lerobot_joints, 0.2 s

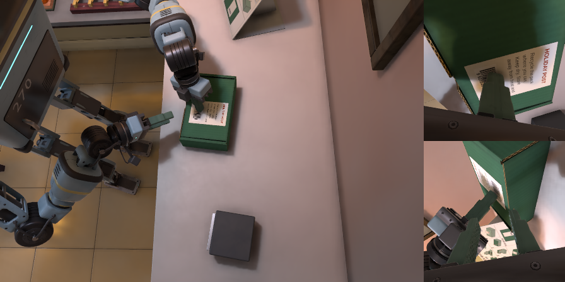R joints 37 23 -53 124 5 -48 129, 436 32 119, 67 65 -36, -42 -7 -90, 40. L joints 70 28 -55 102 55 -90 129, 511 102 87, 20 -23 -95, 92 -28 26, 0. Torso joints 456. Base. Camera 736 -255 1005, -16 27 -95, 96 27 -9
{"right_j1.pos": 37.3, "right_j2.pos": 23.0, "right_j3.pos": -52.8, "right_j4.pos": 124.3, "right_j5.pos": 4.9, "right_j6.pos": -48.2, "right_j7.pos": 128.8, "right_grip.pos": 36, "left_j1.pos": 70.2, "left_j2.pos": 28.5, "left_j3.pos": -55.3, "left_j4.pos": 102.1, "left_j5.pos": 54.9, "left_j6.pos": -89.5, "left_j7.pos": 129.3, "left_grip.pos": 0, "t1.pos": 455.9, "forward.pos": 0.0, "left.pos": 0.0, "turn_left.pos": 0.0}

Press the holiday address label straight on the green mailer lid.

{"right_j1.pos": 36.7, "right_j2.pos": 23.1, "right_j3.pos": -52.6, "right_j4.pos": 127.2, "right_j5.pos": 4.5, "right_j6.pos": -50.7, "right_j7.pos": 128.8, "right_grip.pos": 73, "left_j1.pos": 71.9, "left_j2.pos": 29.3, "left_j3.pos": -53.5, "left_j4.pos": 104.1, "left_j5.pos": 57.4, "left_j6.pos": -92.8, "left_j7.pos": 129.9, "left_grip.pos": 18, "t1.pos": 455.6, "forward.pos": -0.1, "left.pos": 0.0, "turn_left.pos": 0.0}
